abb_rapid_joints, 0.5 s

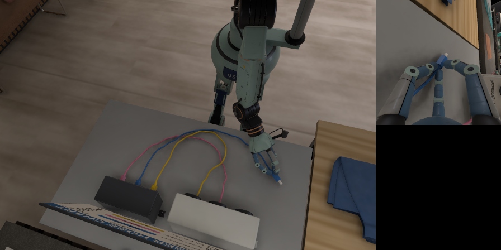R joints -11 41 121 -39 -44 68, 521 222 875, 57 57 -59, 82 -41 39, 13, tips 0 -10 147, 18 11 146, -10 7 148. Torso joints 287. Base. Camera 966 104 1864, -48 -21 -85, -30 95 -7
MoveAbsJ [-11.0,41.1,120.9,-39.0,-44.1,68.0], vmax, fine, tool0;
g_MoveTo 12.8;
Set_thumb [0.0,-10.3,147.4];
Set_index [18.0,10.9,146.4];
Set_middle [-9.6,6.9,147.7];
Set_torso [287.4];
Set_base [0.0,0.0,0.0];

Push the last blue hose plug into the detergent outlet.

MoveAbsJ [-13.6,35.5,119.5,-24.8,-36.7,67.7], vmax, fine, tool0;
g_MoveTo 0.0;
Set_thumb [0.0,0.7,142.4];
Set_index [18.1,10.9,146.3];
Set_middle [3.4,-10.1,137.7];
Set_base [0.1,0.0,0.0];
